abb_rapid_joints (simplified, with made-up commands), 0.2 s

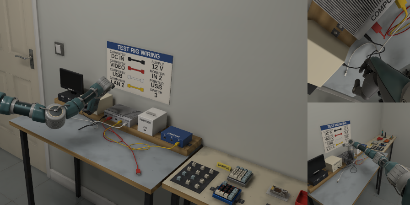R joints -46 68 77 63 98 -114 100, 263 -640 113, 66 68 -33, -33 -13 -93, 10, tips 18 29 107, 18 65 108, 6 43 74, -10 40 66, -21 39 60. Torso joints 593. Base. Camera -1521 -538 903, 88 -26 -39, -26 -96 5
MoveAbsJ [-45.9,67.9,77.5,62.5,97.7,-113.5,100.0], v10, fine, tool0;
g_MoveTo 9.8;
Set_thumb [17.7,29.3,106.8];
Set_index [17.7,64.9,107.8];
Set_middle [6.0,43.4,74.0];
Set_ring [-10.1,40.0,65.8];
Set_little [-21.5,39.1,59.6];
Set_torso [593.2];
Set_base [0.0,0.0,0.0];

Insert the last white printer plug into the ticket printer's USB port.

MoveAbsJ [-48.1,72.8,75.1,63.6,92.7,-115.1,90.4], v100, fine, tool0;
Set_thumb [17.7,29.1,107.0];
Set_index [17.6,64.9,107.9];
Set_middle [5.7,43.6,74.5];
Set_ring [-10.1,40.5,65.4];
Set_little [-20.8,38.8,59.5];
